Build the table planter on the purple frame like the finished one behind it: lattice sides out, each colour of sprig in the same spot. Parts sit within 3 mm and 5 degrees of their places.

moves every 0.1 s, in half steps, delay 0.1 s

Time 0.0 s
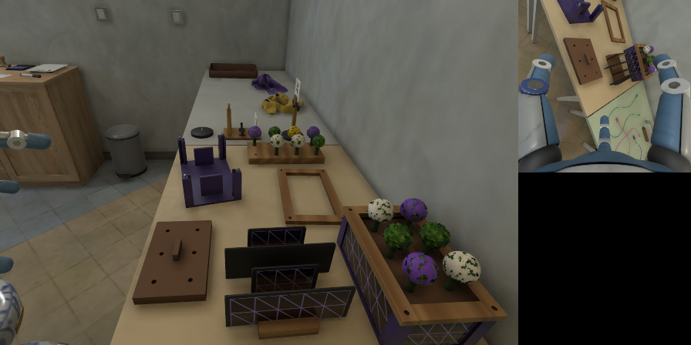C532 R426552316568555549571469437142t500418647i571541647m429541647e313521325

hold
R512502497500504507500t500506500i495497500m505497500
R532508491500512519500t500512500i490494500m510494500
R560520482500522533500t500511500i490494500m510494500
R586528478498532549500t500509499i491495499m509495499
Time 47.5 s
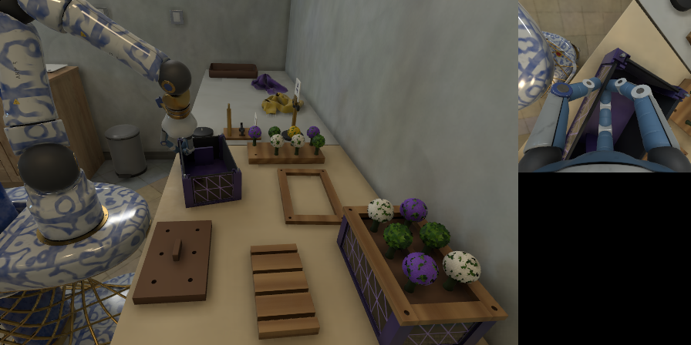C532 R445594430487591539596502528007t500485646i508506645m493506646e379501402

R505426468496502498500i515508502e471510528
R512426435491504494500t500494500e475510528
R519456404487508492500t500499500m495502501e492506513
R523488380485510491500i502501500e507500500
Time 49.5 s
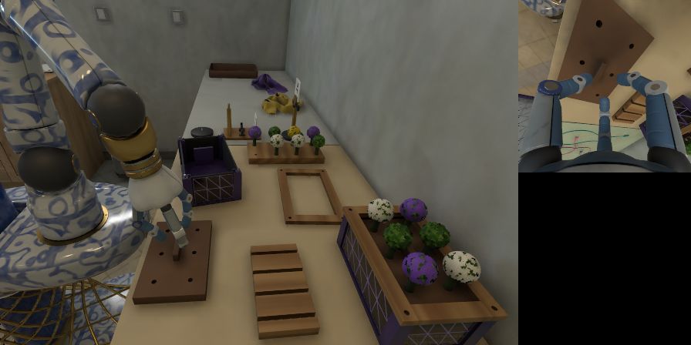C532 R462596346520598503598480508042t500471647i525514647m475515647e388498385

hold
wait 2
R503506501t500505500i496497500m505497500
R503512501
R503516501t500505500i496497500
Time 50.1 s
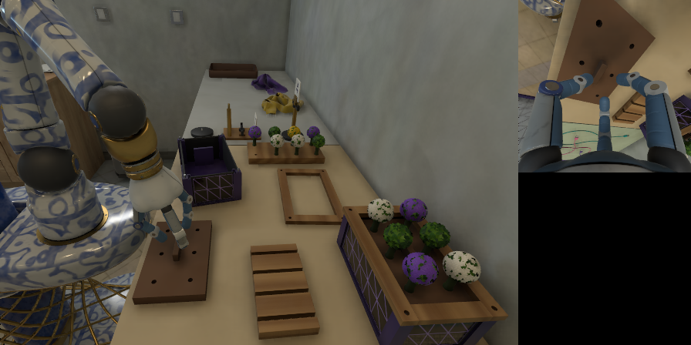C532 R462597346520598503598480508038t500474647i523513647m476514647e389498384

R501516502t500505500i496498500m505497500
R500518500499500498500t500505500i496498500m505497500
R500518500t500505500i496498500m505497500
R500516500t500505500i495498500m505497500
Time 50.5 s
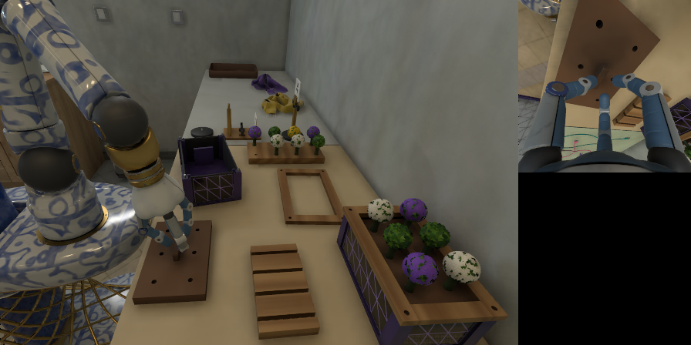C532 R462601346521598503597479508024t500481646i518510647m483510647e390498381

R500516500t500505500i496498500m505497500
R500516500t500505500i496497500m505497500
R501516502t500499500i496497500m505497500
R501514502i496497500m505496500
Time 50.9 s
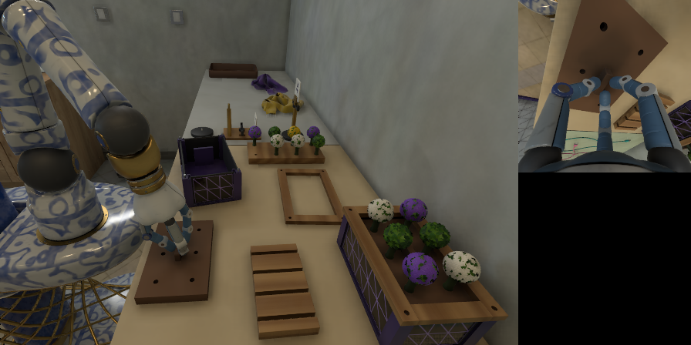C532 R462604346521598503597479509016t500484647i514509647m487509647e390498380

R500512500i495496499m501497499
R499508498i495496500
Ri495496500m499499499
Ri495496500
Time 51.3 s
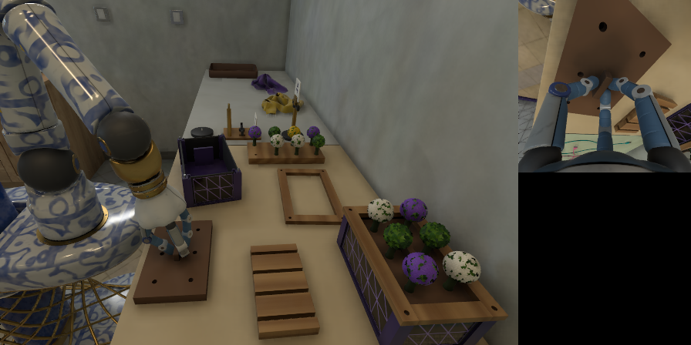C532 R462606346521598503597479508013t500482647i510507648m490508647e391498378

R500502500i494495499
Rt500511495i486490490m513491492
Rt500521488i474483477m525484480
Rt500529482i468479466m533480470
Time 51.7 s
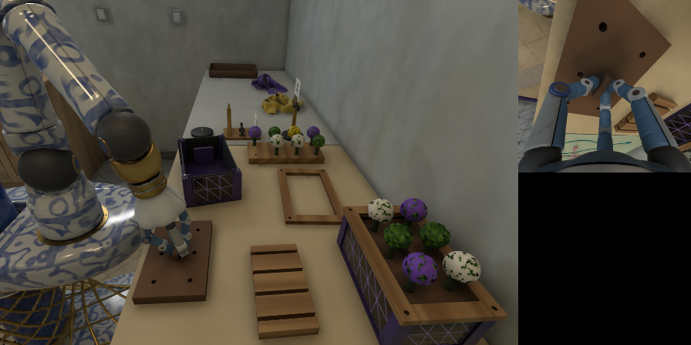C532 R462606346521598503597479508006t500483646i504506646m493506645e391498378

Ri470479469m530481472
hold
hold
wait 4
R502486499e490498499
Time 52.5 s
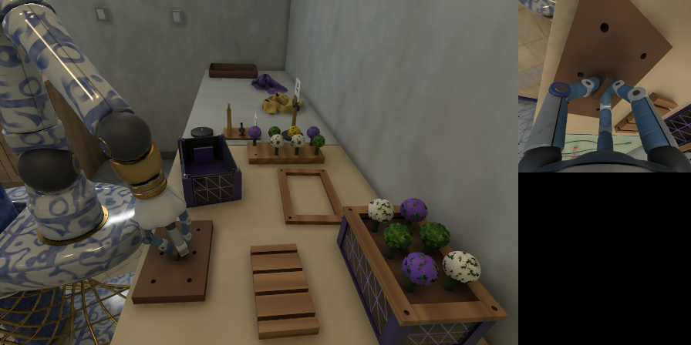C532 R462606346521598503597479508005t500484645i503506646m494506644e391498378

R500468500e482498505
R500436504
R497406509500500500500i471480470
R488394529499498503500
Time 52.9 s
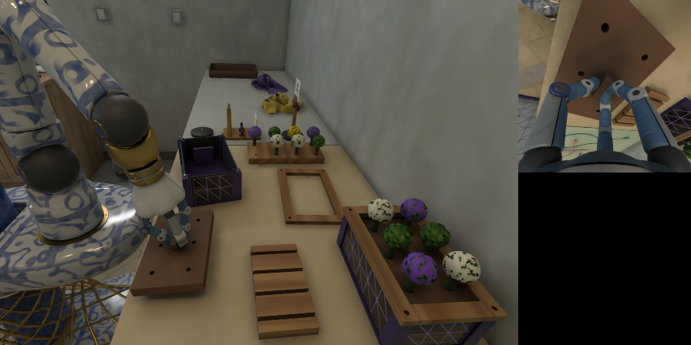C532 R462594347521598503597479509005t500484645i503505645m494505644e385498381

R479394552500496504500
R468410580500492504500
R460434600500490504500
R454458613500490507500
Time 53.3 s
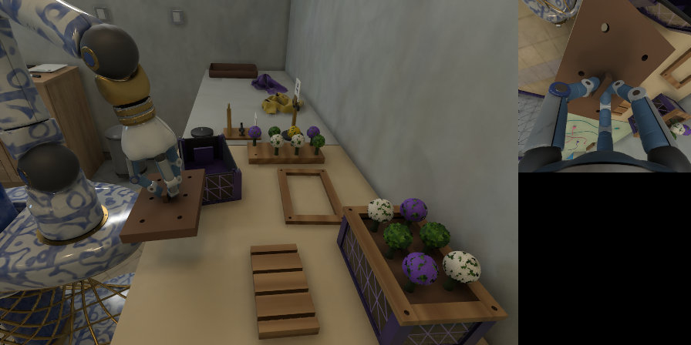C532 R457577359518598503597481513005t500484645i503505645m494505644e374499388

R451472620500490507500
R451476623500488507500e436518508
R450478621500488507500
R451478620501490509500
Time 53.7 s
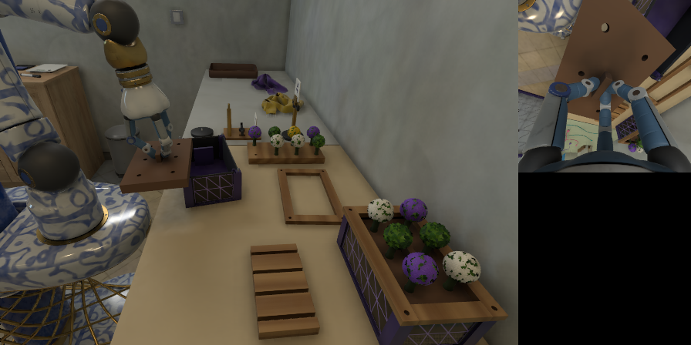C532 R447570385514599503597486521005t500484645i503505645m494505644e359503394

R453484619501490509500
R458512601502490506500e480506484
R467540578500492504500e491502479
R482548545
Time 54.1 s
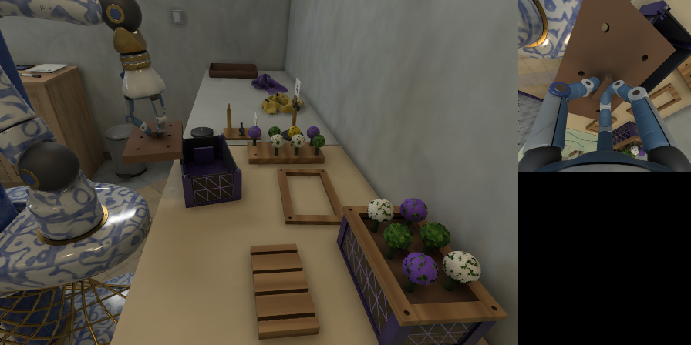C532 R437570407509600503596490528004t500484645i503505645m494505644e351505393

R493542519
R496526505
R499510503
hold
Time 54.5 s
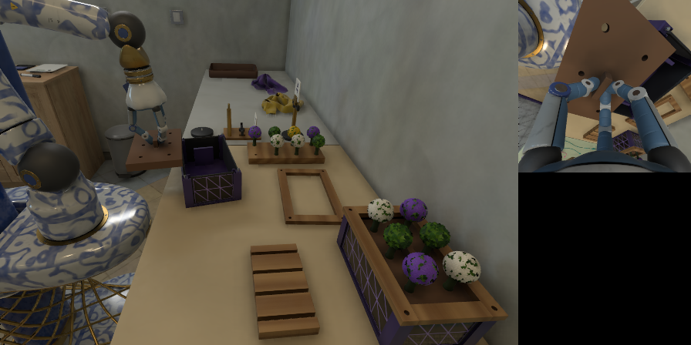C532 R435578411508600503595491528004t500484645i503505645m494505644e351505391

hold
hold
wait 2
R515498505502498499500
R533498510
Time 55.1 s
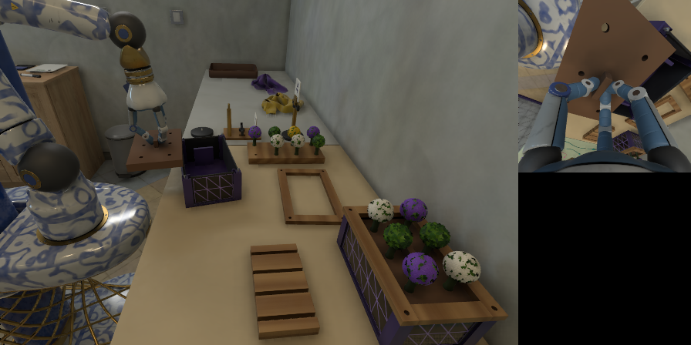C532 R436578412509600503595491529004t500484645i503505645m494505644e352505391

R555496515504498500500
R570494519505496497500
R580494524507496496500
R581494526507496496500
